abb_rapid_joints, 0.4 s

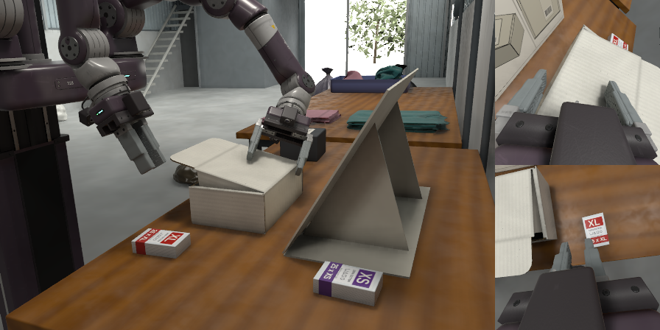R joints -2 5 61 113 0 -27 2, 386 -176 139, 49 2 -87, 2 -100 -1, 24. L joints 4 61 36 50 -112 -63 59, 535 41 97, 3 -82 -57, -92 -24 31, 94. Torso joints 788. Base. Camera 833 -776 330, -39 88 -27, 92 39 -4
T_ROB_R: MoveAbsJ [-2.3,4.6,60.8,112.7,-0.3,-27.5,1.7], vmax, fine, tool0;
T_ROB_R: g_MoveTo 23.9;
T_ROB_L: MoveAbsJ [4.4,61.1,35.8,50.2,-112.5,-62.6,59.3], vmax, fine, tool0;
T_ROB_L: g_MoveTo 93.8;
Set_torso [787.6];
Set_base [0.0,0.0,0.0];

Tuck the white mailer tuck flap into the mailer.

T_ROB_R: MoveAbsJ [-2.7,3.5,53.2,109.4,-4.9,1.9,7.2], vmax, fine, tool0;
T_ROB_L: MoveAbsJ [4.2,64.5,32.4,51.9,-111.5,-61.7,54.8], vmax, fine, tool0;
T_ROB_L: g_MoveTo 93.7;
Set_torso [788.5];
Set_base [0.0,0.1,0.0];
